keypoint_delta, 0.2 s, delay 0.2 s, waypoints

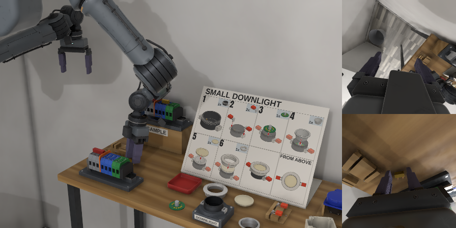R -134 684 1359, -15 98 -10, 52 0 -86, 41. L -368 439 1622, 0 100 0, 98 0 -20, 94. Base. Camera 707, 0 36 93, 100 0 0

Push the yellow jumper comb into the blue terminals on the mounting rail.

R501507498519499469478500538 L500500500 B500500500
